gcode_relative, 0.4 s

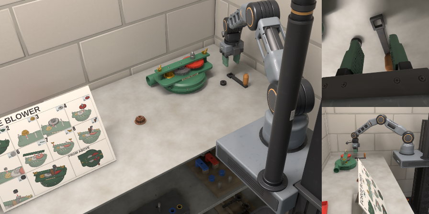R 584 -208 89, 0 0 -100, -16 -99 0, 46. Base. Camera -552 787 1015, 69 -37 -62, -52 -85 -7

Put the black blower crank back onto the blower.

G91 G1 X-6.4 Y-4.8 Z-26.8 A0.2 B0.2 C6.0 S46.0
